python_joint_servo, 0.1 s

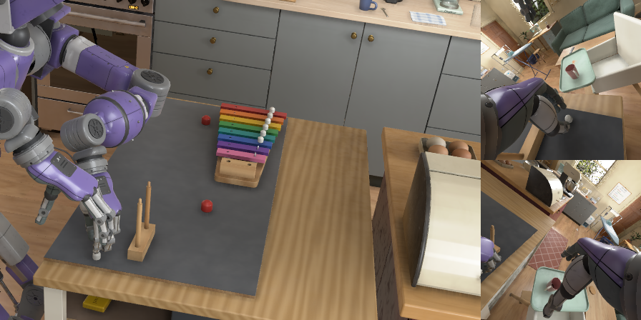R joints 20 70 47 120 78 -98 15, 388 -433 1097, 0 0 -100, 100 0 0, 96, tips 15 -12 123, 21 106 124, 4 106 125, -13 107 122. L joints 103 -8 -89 100 45 -76 62, 366 -249 931, 0 0 -100, -67 74 0, 26, tips 15 -26 124, 24 -67 126, 6 -67 125, -10 -40 66. Torso joints 419. Base. Camera 723 -1346 1767, -7 88 -48, 98 14 12
right.servo_j([0.353, 1.224, 0.817, 2.089, 1.365, -1.710, 0.256])
right.gripper.move(0.096)
right.move_thumb(0.015, -0.012, 0.123)
right.move_index(0.021, 0.106, 0.124)
right.move_middle(0.004, 0.106, 0.125)
right.move_ring(-0.013, 0.107, 0.122)
left.servo_j([1.802, -0.138, -1.561, 1.743, 0.779, -1.330, 1.077])
left.gripper.move(0.026)
left.move_thumb(0.015, -0.026, 0.124)
left.move_index(0.024, -0.067, 0.126)
left.move_middle(0.006, -0.067, 0.125)
left.move_ring(-0.010, -0.040, 0.066)
torso.move(0.419)
base.move(0.000, 0.000, 0.000)

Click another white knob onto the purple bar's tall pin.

left.servo_j([1.795, -0.135, -1.567, 1.741, 0.771, -1.323, 1.077])
left.move_thumb(0.015, -0.027, 0.124)
left.move_ring(-0.010, -0.040, 0.065)
